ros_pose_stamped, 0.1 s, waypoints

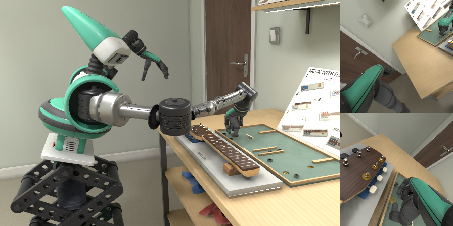R 620 -170 19, 0 0 -100, 9 100 0, 14, tips 17 26 106, 17 67 108, 6 44 74, -10 40 66, -21 39 59. L 403 230 224, 0 0 -100, -100 0 0, 96, tips 15 12 123, 21 -106 124, 4 -106 125, -13 -107 122, -28 -104 102. Base. Camera 88 -1277 432, 24 94 -25, 97 -26 -5
right_pose: {position: {x: 0.6195, y: -0.1702, z: 0.0194}, orientation: {x: -0.043, y: -0.999, z: 0.000, w: 0.001}}
right_gripper: {position: 0.0141}
right_thumb: {thumb_x: 0.0174, thumb_y: 0.0263, thumb_z: 0.1063}
right_index: {index_x: 0.0173, index_y: 0.0671, index_z: 0.1080}
right_middle: {middle_x: 0.0065, middle_y: 0.0437, middle_z: 0.0741}
right_ring: {ring_x: -0.0097, ring_y: 0.0404, ring_z: 0.0662}
right_little: {little_x: -0.0212, little_y: 0.0392, little_z: 0.0592}
left_pose: {position: {x: 0.4030, y: 0.2302, z: 0.2240}, orientation: {x: -0.708, y: 0.706, z: 0.001, w: 0.001}}
left_gripper: {position: 0.0960}
left_thumb: {thumb_x: 0.0151, thumb_y: 0.0120, thumb_z: 0.1231}
left_index: {index_x: 0.0211, index_y: -0.1057, index_z: 0.1242}
left_middle: {middle_x: 0.0040, middle_y: -0.1062, middle_z: 0.1253}
left_ring: {ring_x: -0.0125, ring_y: -0.1069, ring_z: 0.1215}
left_little: {little_x: -0.0281, little_y: -0.1044, little_z: 0.1022}
base: {forward: 0.0000, left: 0.0000, turn_left: 0.000}

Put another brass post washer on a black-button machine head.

right_pose: {position: {x: 0.6194, y: -0.1699, z: 0.0012}, orientation: {x: -0.043, y: -0.999, z: 0.000, w: 0.000}}
right_gripper: {position: 0.0065}
right_thumb: {thumb_x: 0.0174, thumb_y: 0.0313, thumb_z: 0.1063}
right_index: {index_x: 0.0183, index_y: 0.0616, index_z: 0.1080}
right_middle: {middle_x: 0.0057, middle_y: 0.0440, middle_z: 0.0741}
right_ring: {ring_x: -0.0097, ring_y: 0.0398, ring_z: 0.0655}
right_little: {little_x: -0.0210, little_y: 0.0392, little_z: 0.0592}
left_pose: {position: {x: 0.4031, y: 0.2302, z: 0.2242}, orientation: {x: -0.707, y: 0.707, z: 0.000, w: 0.000}}
base: {forward: 0.0004, left: -0.0003, turn_left: 0.001}
